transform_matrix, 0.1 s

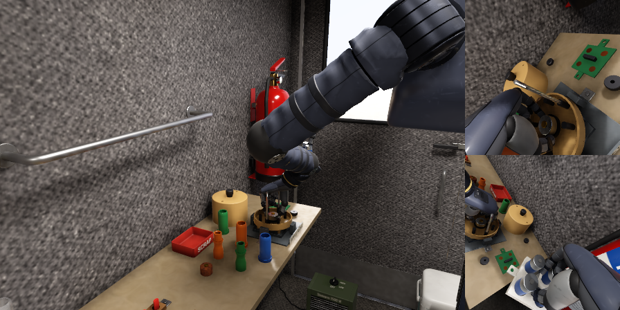R 485 -295 977, 0 0 -100, 80 60 0, 12, tips 15 28 124, 15 66 125, 6 45 62, -10 43 56, -22 42 51. L 464 -31 816, 3 17 -98, -99 12 -1, 20, tips 15 -22 124, 15 -70 125, 7 -45 62, -10 -42 56, -22 -41 52. Base. Camera -20 852 1305, 57 -78 -27, -81 -58 -2
right matrix: -0.597 0.802 0.001 0.485 0.802 0.597 0.001 -0.295 0.000 0.001 -1.000 0.977; gripper: 0.012; thumb: 0.015 0.028 0.124; index: 0.015 0.066 0.125; middle: 0.006 0.045 0.062; ring: -0.010 0.043 0.056; little: -0.022 0.042 0.051
left matrix: -0.119 -0.992 0.027 0.464 -0.978 0.122 0.171 -0.031 -0.173 -0.006 -0.985 0.816; gripper: 0.020; thumb: 0.015 -0.022 0.124; index: 0.015 -0.070 0.125; middle: 0.007 -0.045 0.062; ring: -0.010 -0.042 0.056; little: -0.022 -0.041 0.052
base: 0.000 0.000 0.000

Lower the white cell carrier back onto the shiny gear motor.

right matrix: -0.597 0.802 0.001 0.485 0.802 0.597 0.001 -0.294 0.000 0.002 -1.000 0.979; gripper: 0.000; thumb: 0.017 0.044 0.120; index: 0.017 0.050 0.121; middle: 0.006 0.045 0.063; ring: -0.010 0.043 0.055; little: -0.021 0.042 0.051
left gripper: 0.028; thumb: 0.015 -0.018 0.124; index: 0.015 -0.077 0.125; middle: 0.007 -0.044 0.069; ring: -0.010 -0.041 0.060; little: -0.021 -0.040 0.055
